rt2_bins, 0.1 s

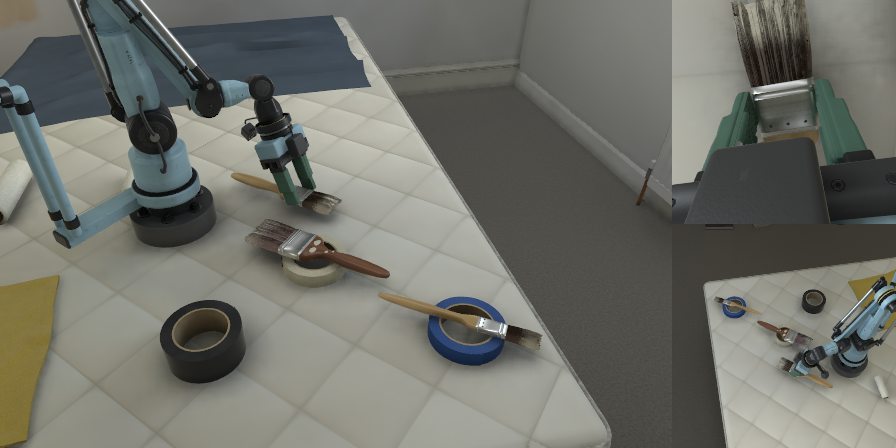R 175 176 40, 34 3 -94, 10 -100 1, 49. Camera 751 -483 614, -48 64 -60, 81 58 -3

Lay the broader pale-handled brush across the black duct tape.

0 133 122 139 128 128 128 147
